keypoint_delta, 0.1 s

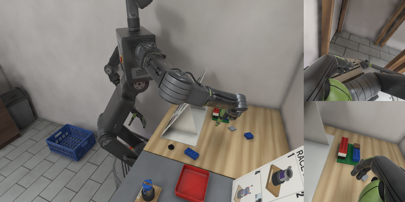R 319 567 714, -25 94 21, 63 0 77, 58, tips 15 10 124, 24 83 125, 6 83 126, -10 40 66, -21 39 60. L -158 908 1109, -15 63 -76, -98 -21 1, 96, tips 15 12 123, 21 -106 124, 4 -106 125, -12 -107 122, -28 -104 102. Base. Camera 1464, -2 53 85, 100 4 0

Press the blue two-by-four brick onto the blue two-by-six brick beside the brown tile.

R476486448490493521488492508t500508499i500498500m500497500r500500499l500501500 L500500500500500500500500500t500500500i500500500m500500500r500500500l500500500 B500500500
